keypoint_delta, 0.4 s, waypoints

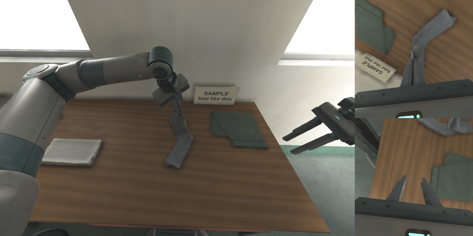R 427 426 270, -42 91 1, 4 0 100, 46. L 7 406 441, 21 94 27, -80 32 -50, 2. Base. Head 2 46. Camera 1446, 0 72 69, 100 0 0

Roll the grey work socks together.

R500500500 L506528474497498504483501506 B500500500 E501500
